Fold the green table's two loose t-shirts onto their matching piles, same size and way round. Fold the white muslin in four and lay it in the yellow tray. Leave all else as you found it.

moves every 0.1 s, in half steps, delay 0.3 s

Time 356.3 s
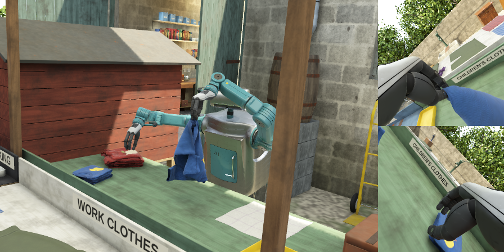C512 R427643751491597476464474410038t515520624i521574625m504573625e452621854 L508581673483595473550531581000t513458623i521446626m504448624e588576676

hold
hold
hold
hold
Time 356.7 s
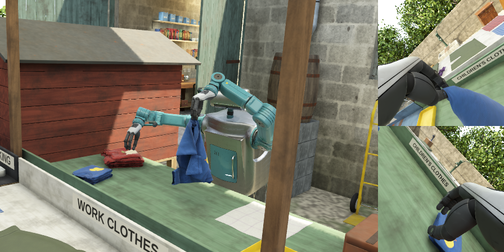C512 R427643751491597476464474410038t515520624i521574625m504573625e452621854 L508581673483595473550531581000t513458623i521446626m504448624e588576676

hold
hold
hold
hold
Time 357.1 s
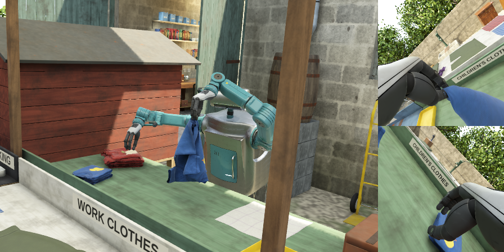C512 R427643751491597476464474410038t515520624i521574625m504573625e452621854 L508581673483595473550531581000t513458623i521446626m504448624e588576676

hold
hold
hold
hold
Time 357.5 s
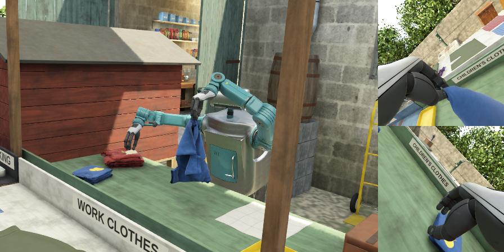C512 R427643751491597476464474410038t515520624i521574625m504573625e452621854 L508581673483595473550531581000t513458623i521446626m504448624e588576676

hold
hold
hold
hold
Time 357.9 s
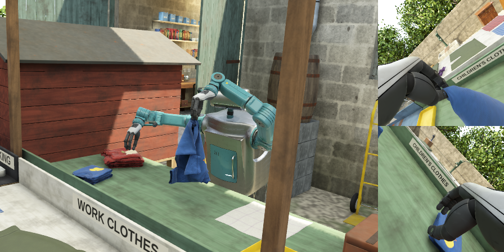C512 R427643751491597476464474410038t515520624i521574625m504573625e452621854 L508581673483595473550531581000t513458623i521446626m504448624e588576676

hold
hold
hold
hold
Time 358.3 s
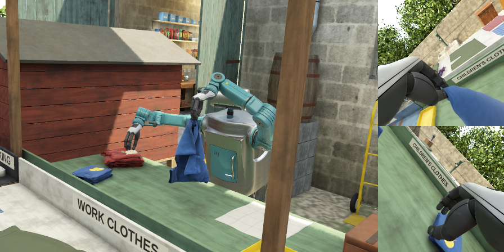C512 R427643751491597476464474410038t515520624i521574625m504573625e452621854 L508581673483595473550531581000t513458623i521446626m504448624e588576676

hold
hold
hold
hold
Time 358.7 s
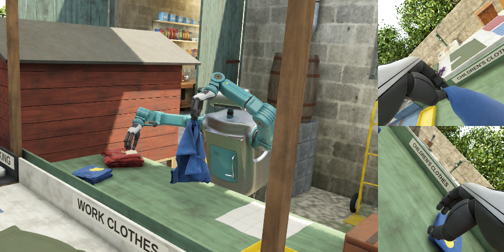C512 R427643751491597476464474410038t515520624i521574625m504573625e452621854 L508581673483595473550531581000t513458623i521446626m504448624e588576676

hold
hold
hold
hold
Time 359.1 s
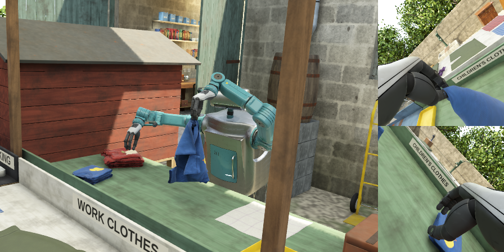C512 R427643751491597476464474410038t515520624i521574625m504573625e452621854 L508581673483595473550531581000t513458623i521446626m504448624e588576676

hold
hold
hold
hold
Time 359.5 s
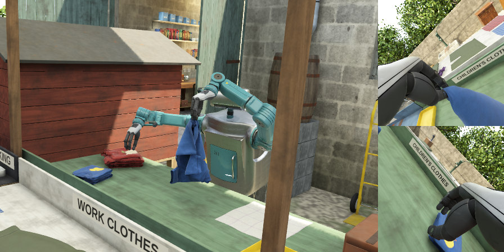C512 R427643751491597476464474410038t515520624i521574625m504573625e452621854 L508581673483595473550531581000t513458623i521446626m504448624e588576676

hold
hold
R507496514500498500500 L524512485502498500500e532498494
R514492528500496500500 L548524473502496499500e557504485
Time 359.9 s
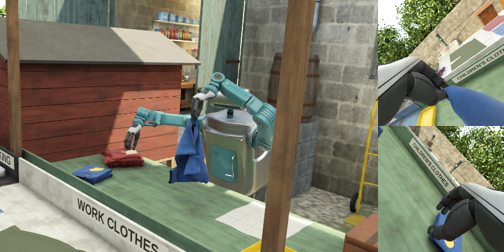C512 R427643751491597476464474410038t515520624i521574625m504573625e452621854 L508581673483595473550531581000t513458623i521446626m504448624e588576676

R519490533500496500500 L557528471503496497500
R517492531500496500500 L546530474505496497500
R515492531500496500500 L534532480
R515492531500496500500 L529532482502496499500
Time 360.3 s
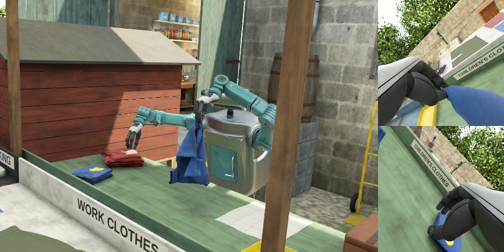C512 R429642755491597476466474410038t515520624i521574625m504573625e453620857 L515585670484595474549530582000t513458623i521446626m504448624e594576675

R517492531500496500500 L521532489502496499500
R515492531500496500500 L510534492505496497500
R513492530500496498500 L498536500505500497500
R514492528500496498500 L488536505
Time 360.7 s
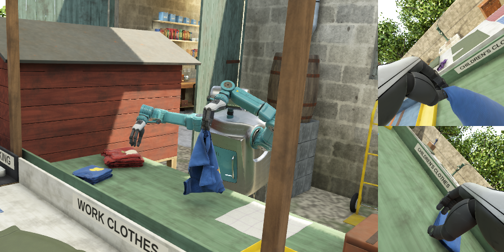C512 R433640762491596475469474409038t515520624i521574625m504573625e457619864 L522592665486596476547528584000t513458623i521446626m504448624e602581671

R514492526500496500500 L477536509502504499500
R512492526500496500500 L468538513502506499500e482506498
R511494523500496500500 L461540517502506499500
R511494521500496500500 L455542522502506499500
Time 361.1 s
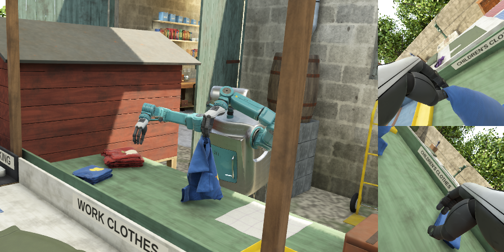C512 R436638768492597475471474408038t515520624i521574625m504573625e461617870 L521599666488597478547525584000t513458623i521446626m504448624e602585669

R511494521500496500500 L451544523502506499500
R510494519500496500500 L449544522502506499500
R508494518500496500500 L449542522502506499500
R508496516502496499500 L451544523502506499500
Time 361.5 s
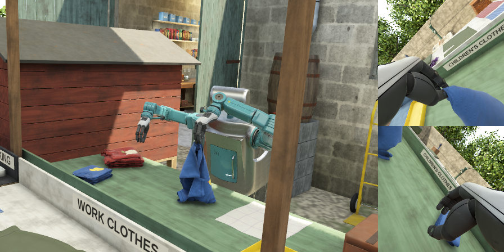C512 R439637773493596475474474407038t515520624i521574625m504573625e465615875 L512608670488597481552523583000t513458623i521446626m504448624e597586669

R507498514500496498500 L453546521502510499500
R505498512500496500500 L456546520502516499500
R504498509500496500500 L456548520502518499500
R504498507500496500500 L455550522502520499500
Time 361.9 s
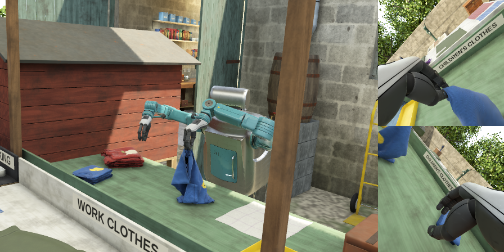C512 R441636777494597475477474406038t515520624i521574625m504573625e468614878 L502618675489598483556520580000t513458623i521446626m504448624e587589669

R502498507500496500500 L453552521504520499500
R501498504500496500500 L453550523502518499500
R500500502 L451552523502518499500
L451552523502518499500
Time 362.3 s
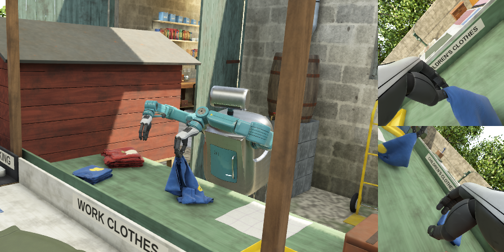C512 R442635779494597475480474406038t515520624i521574625m504573625e470614880 L492629680488598487567518572000t513458623i521446626m504448624e580595669

L451552523503518497500
L451550523502520499500
L449550522502522499500
L449552524502524500500e466528514
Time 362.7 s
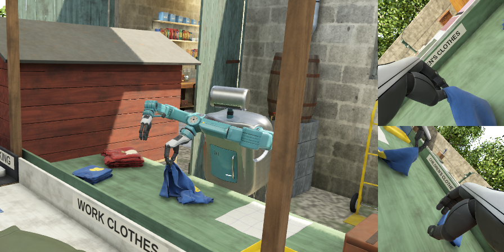C512 R442635779495597474481474405038t515520624i521574625m504573625e470614880 L481640685489599490576515563000t513458623i521446626m504448624e572601671

L446554526500526500500e467526517
L444554525500526500500e464530520
L445552523500524500500
L447550524500526500500
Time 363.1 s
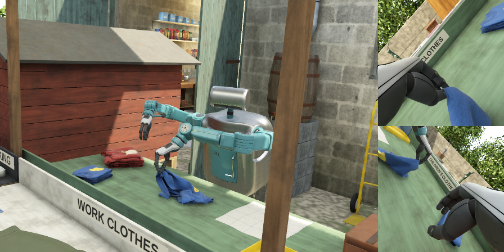C512 R442635779495597475481474405038t515520624i521574625m504573625e470614880 L470651691489599494586513549000t513458623i521446626m504448624e565608674

L449544522500526500500
L453540521502524500500
L456534520502520500500
L460530519500516500500
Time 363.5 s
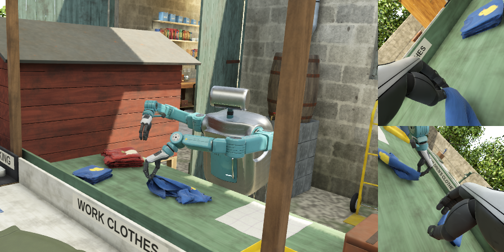C512 R442635779495597475481474405038t515520624i521574625m504573625e470614880 L458662696488599496594512532000t513458623i521446626m504448624e557615679

L463528518500514502500
L463526516500514502500
L466524514500514500500
L468520515500514500500
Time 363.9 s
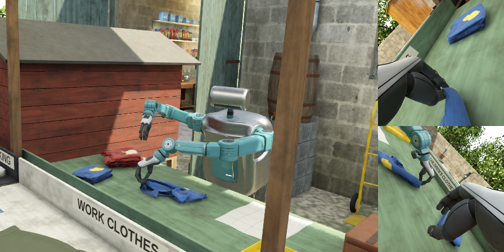C512 R442635779495597475481474405038t515520624i521574625m504573625e470614880 L449670701488599498598512518000t513458623i521446626m504448624e550620685

L472518514500514500500
L474514512500512502500
L484508506500508502500
L495502503
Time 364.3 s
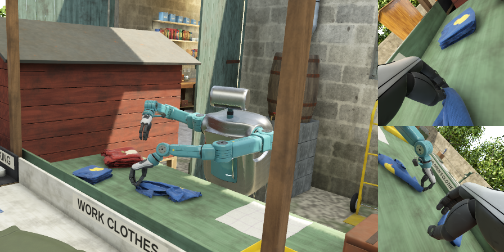C512 R442635779495597475481474405038t515520624i521574625m504573625e470614880 L442675704488599500599512507000t513458623i521446626m504448624e544625693

hold
hold
hold
hold
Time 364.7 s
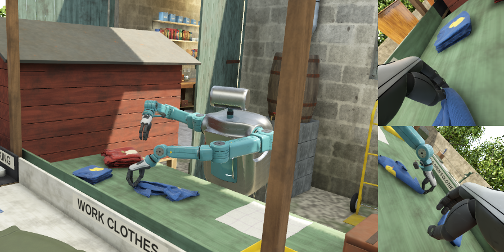C512 R442635779495597474481474405038t515520624i521574625m504573625e470614880 L439676705487599500599513503000t513458623i521446626m504448624e541627697

R502500499 L500500498
hold
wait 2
Lt505479491i498518492m501505497
L498500500t504489496i499510496m500501499
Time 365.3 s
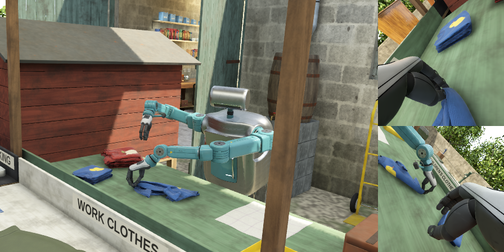C512 R442635779495597474481474405038t515520624i521574625m504573625e470614880 L439676705487599500599513503000t513458623i521446626m504448624e541627697

L496500499t503505501i499497499m500493501
L496500501t502505501m500496501
L494500501t502512501i499491499m500490501
L492500500t501508501i500495500m500497500
L492500500t500509500i500493500m500493500
L492500500t500503500i500498500m500498500
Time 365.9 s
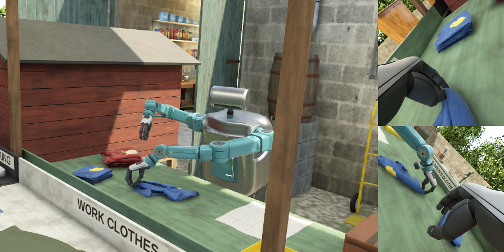C512 R442635779495597474481474405038t515520624i521574625m504573625e470614880 L438676705487599500599513503002t514461623i521444625m504443625e540627698

L489492501t500507500i500493500m500492500
L487484501t500503500i500497500m500497500
L488474499t500506500i500494500m500494500
L490466500t500503500i500498500m500498500
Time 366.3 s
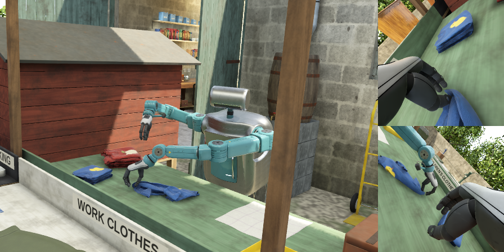C512 R442635779495597474481474405038t515520624i521574625m504573625e470614880 L437676705487599500599513503019t515470624i521437625m504437625e539627701

L497460497500498502500t500504500i500496500m500496500
L503456497
L511450490499496504500e517468465
L515448487499496504500m500499500
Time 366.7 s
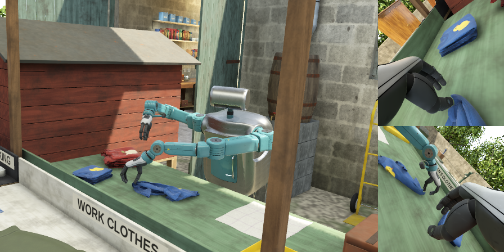C512 R442635779495597474481474405038t515520624i521574625m504573625e470614880 L434671705487599500599513503030t515475624i521431625m504431625e536624705

L520454484501496504500
L523460483501498504500
L524468479499498504500
L524476477500498502500
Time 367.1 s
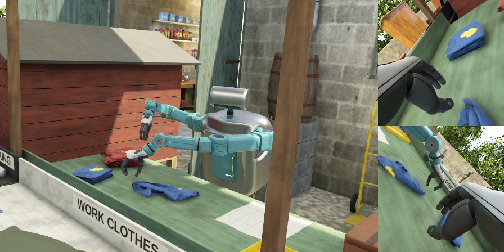C512 R442635779495597474481474405038t515520624i521574625m504573625e470614880 L436660703485599499599515505034t515478624i521429625m504428625e539618699

L527480474500498500500
L532480471502498500500
L537480466502496500500
L540482463500496500500e540486463
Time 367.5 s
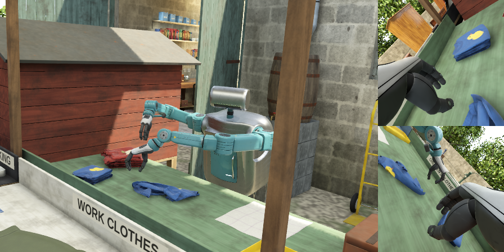C512 R442635779495597474481474405038t515520624i521574625m504573625e470614880 L441653699482598499598518507034t515478624i521429625m504428625e545615691

L541484459e542486463
L546484454500498502500
L550486448
L554486447500498500500
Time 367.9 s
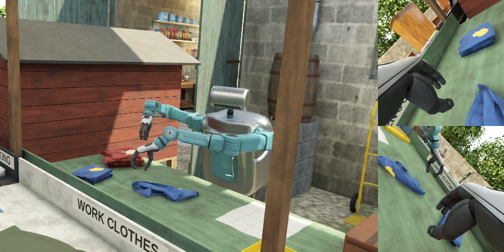C512 R442635779495597474481474405038t515520624i521574625m504573625e470614880 L449649692482598499598518509034t515478624i521429625m504428625e553612682

L557488444500498500500
L560490441500498500500
L563492435500498500500e565496469
L568492432500496500500
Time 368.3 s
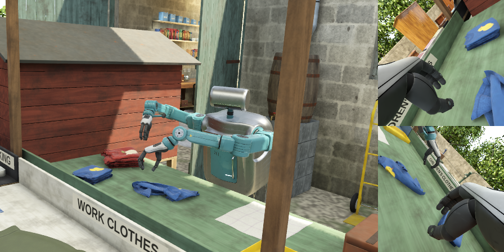C512 R442635779495597474481474405038t515520624i521574625m504573625e470614880 L459646681481598498597520511034t515478624i521429625m504428625e564611674

L571492431
L572494427502498500500
L576498424502498500500
L574498426500498500500e565504487
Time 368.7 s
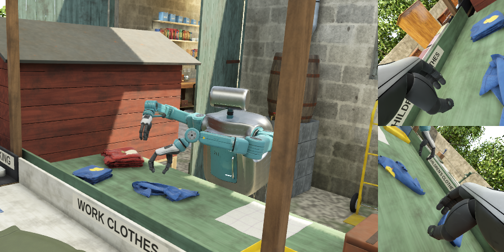C512 R442635779495597474481474405038t515520624i521574625m504573625e470614880 L473644667480598497597520513034t515478624i521429625m504428625e578611667

L546500454
L514500485
hold
L498500500
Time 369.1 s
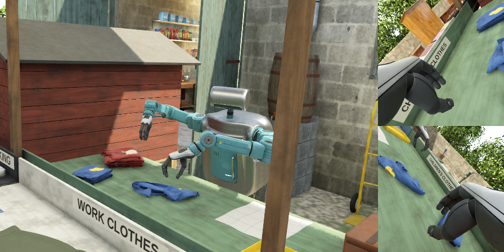C512 R442635779495597474481474405038t515520624i521574625m504573625e470614880 L489643651479598497597521514034t515478624i521429625m504428625e593613663

R500500492t500501500i500498500m500499500
R498508456504502499500t500503500 L498504501
R497518421507506498500t500501500m500498500 L493508504
R495522402507508498500t500502500i500499500m500499500 L491514504500498498500
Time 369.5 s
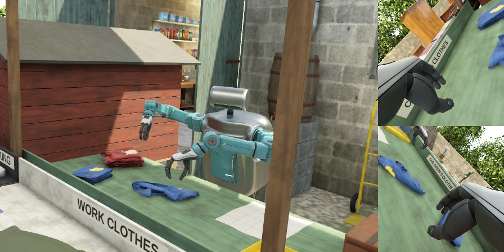C512 R442635779495597474481474405038t515520624i521574625m504573625e470614880 L491643649479598497597521514034t515478624i521429625m504428625e594613662

R497520403506510499500t500506499i500496499m500498499 L493512504i500499500
R498522409506510499500t500500501i500499500m499500500e449516407 L492510506500500498500
R499522413506508499500t500503500i500497500m500498500e459508406 L493510504
R498524415506508499500t500499501i500500501m500499501 L493512504
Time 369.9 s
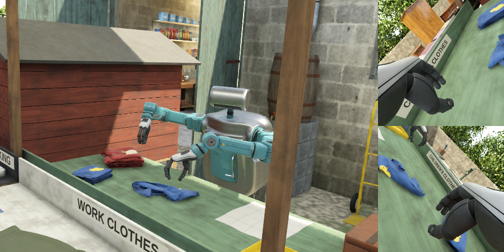C512 R441638765496598479477478405035t515522624i521572625m504572625e459618867 L489644649480598497597520515034t515478624i521429625m504428625e593614662

R500524418507508498500t500503500i500499500m500499500 L493510504i500501500
R500526424507510498500t500507499i500496499m500498500 L492510506500500498500
R499526428506510499500t500502500i500498500m500499500 L492510506
R499526430504508499500t500504499i500496499m500498499 L492510506
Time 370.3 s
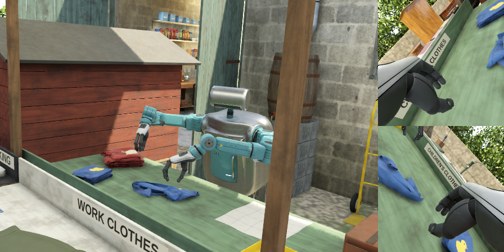C512 R441643746495599484471483406030t515525624i521569625m504570625e449621846 L488646650481598497597519515035t515478624i521428625m504428625e592614663

R500526432504508499500t500498500i500500501m500498500 L493510504500500498500i500499500
R503526439506508499500t500501500i500499500m500499500 L493510504i500500501
R502526443506508499500t500498501m500499501 L493510504
R502528443507508498500t500501500i500499500 L493510504
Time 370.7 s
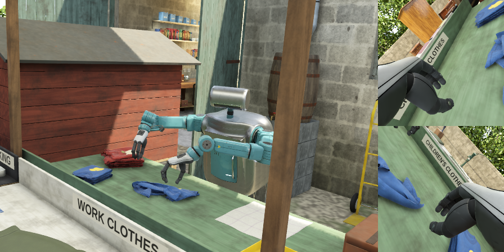C512 R441649730497599489464489407024t515529624i521566625m504569625e446623828 L486649652482598498597518515034t515478624i521429625m504428625e590615663

R503530445507508498500t500505499i500496499m500498499e510500436 L491512504500500498500
R505532446507508498500t500501500i500499500m500499500e513500439 L491512504
R505532448507508498500t500504499i500498499m500498499 L492510506
R504532451505508497500t500498500i500501500m500501500 L494510507
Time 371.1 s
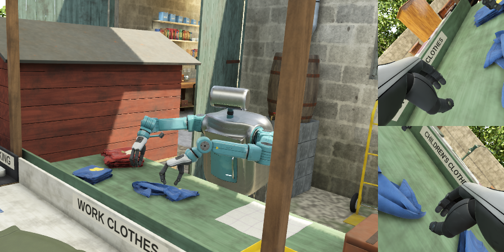C512 R441655717498600495458494409023t515528624i521565625m504567626e447625812 L485651653483598498597517515034t515478624i521428626m504428625e588616663

R504534460505508497500t500503500i500498500m500499500 L492510506500500498500m500501500
R502532467507508498500t500498501i500502501m500501501 L493510504
R499530477507508498500t500503500i500499500m500498500 L493510504499500498500
R501526486t500498500i500501500m500498500 L493510504
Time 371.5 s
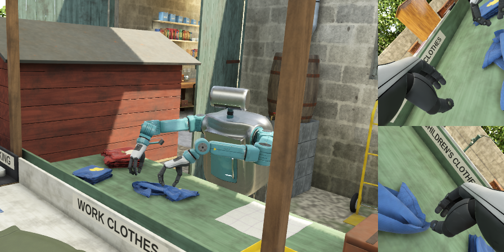C512 R442662706500600500453500412018t515531623i521563624m504566625e450625799 L483653654484599498597516515034t515478624i521429626m504428625e586617664

R501524494500502498500t500499500 L492510506500500498500
R501522496 L492510506
R500522498 L493510504
R500514500
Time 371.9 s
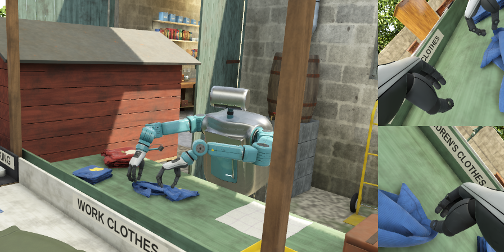C512 R442668701502600505448505414017t515532624i521563625m504565625e454627792 L482656655485599498598515515034t515478624i521429626m504429625e584617664

hold
L500500500
hold
hold
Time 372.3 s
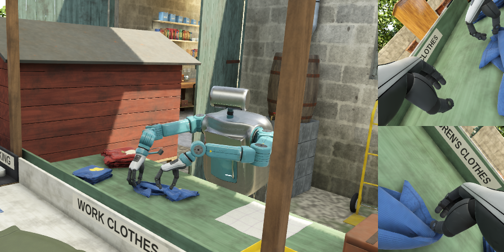C512 R442673700503600505448506415018t515530624i521564625m504564625e454629792 L480657656486599498598514515034t515478624i521429626m504429625e583618665

hold
R499506498502500499500
R497514495507500498500
R499518496507500498500
R499516498507500498500
R500512500507500496500
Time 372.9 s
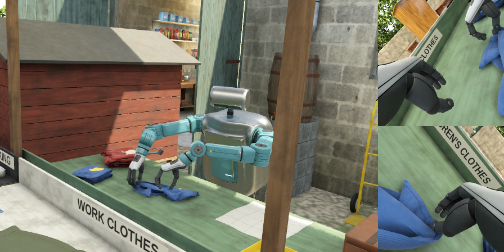C512 R442673700504600505448506415018t515530624i521564625m504564625e454629791 L480657656486599498598514515034t515478624i521429626m504429625e583618665

R500508500505500495500t500501500i500499500m500498500
Ri500499500m500499500
Rt501507498i500496499m500498499
R501500502t500503500i500497500m500497500
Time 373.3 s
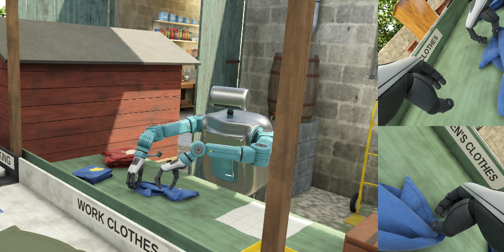C512 R442676700506599511449512415018t515530624i521564625m504564625e456630788 L480657656486599498598514515034t515478624i521429626m504429625e583618665

R503502505502500500500t500503500i500499500m500499500
R504502507t500509498i500495499m500496499
R505500505t499501501i500498501m500497501
R503500505t499501501i500498501m500496501
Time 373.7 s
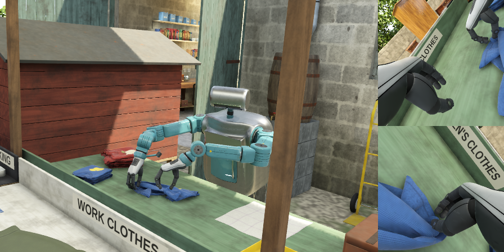C512 R442677700507599511449513415012t516535623i521561624m504562625e456630788 L480657656486599498598514515034t515478624i521429626m504429625e583618665

R503500505t500499502i500498501m500496501
Rt500503501i500495500m500494500
R501500502t500504500i500494500m500494500
Rt500505500i500494500m500494500
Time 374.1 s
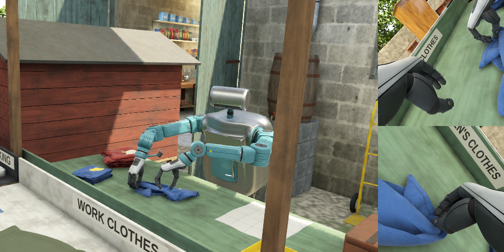C512 R443677701507599512449514415006t515537624i521559625m504558626e456630789 L480657656486599498598514515034t515478624i521429626m504429625e583618665

Rt500506499i500494499m500494499
Rt500506499i500493498m500495499
Rt500506499
Ri500497499
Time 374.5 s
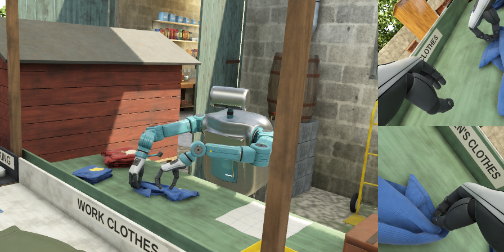C512 R443677702507599512449514415000t515540625i521554626m504552626e455630789 L480657656486599498598514515034t515478624i521429626m504429625e583618665

Rt502514494i499490496m501495497
Rt503524489i498484493m501492495
Rt504527486i497481491m501490494
Rm501491495
hold
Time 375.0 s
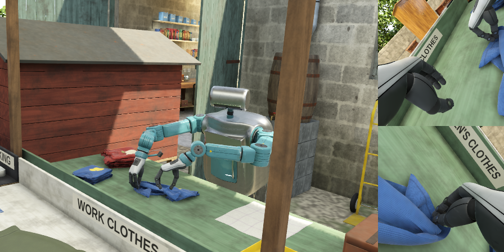C512 R443677702507599512449514415000t515543625i522551626m504548625e455630789 L480657656486599498598514515034t515478624i521429626m504429625e583618665

Rt504524488
Rm502493496
R500498500t505523489
R500490500t504515493i498487494m502497498
